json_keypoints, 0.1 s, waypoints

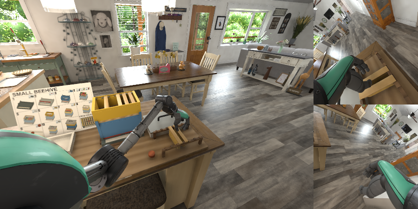R 366 -405 1350, 0 0 -100, 100 -1 0, 34, tips 15 22 124, 21 72 125, 4 72 125, -13 72 122, -27 74 109. L 591 202 1017, 0 0 -100, -80 60 0, 24, tips 15 -27 124, 24 -66 125, 6 -66 125, -10 -40 66, -21 -39 59. Base. Head 31 32. Camera 79 47 1502, 72 44 -53, 52 -85 0
{"right": {"points": [366.3, -405.5, 1470.0, 338.9, -405.1, 1350.0, 393.3, -405.4, 1350.0], "thumb": [15.0, 22.4, 124.4], "index": [20.8, 71.7, 125.4], "middle": [4.4, 71.8, 125.3], "ring": [-12.7, 72.0, 121.9], "little": [-27.3, 73.9, 109.0]}, "left": {"points": [591.2, 202.3, 1137.4, 573.0, 215.6, 1017.4, 608.4, 189.2, 1017.3], "thumb": [15.3, -27.1, 124.2], "index": [24.0, -66.1, 125.4], "middle": [5.9, -66.5, 124.9], "ring": [-10.1, -40.2, 65.6], "little": [-21.0, -38.8, 59.2]}, "base": [0.0, 0.0, 0.000], "head": [0.547, 0.558]}

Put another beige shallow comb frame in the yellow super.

{"right": {"points": [366.0, -405.5, 1470.3, 338.8, -405.0, 1350.3, 393.0, -405.3, 1350.3], "thumb": [15.2, 22.4, 124.4], "middle": [4.4, 71.4, 125.3], "ring": [-12.7, 71.2, 121.9], "little": [-27.3, 74.0, 109.0]}, "left": {"points": [591.8, 201.4, 1125.0, 573.7, 214.6, 1005.1, 609.0, 188.3, 1005.0], "thumb": [15.4, -27.0, 124.2], "index": [24.1, -66.5, 125.6], "ring": [-10.2, -40.1, 65.6], "little": [-21.5, -39.1, 58.4]}, "base": [0.4, -0.3, 0.000], "head": [0.544, 0.558]}
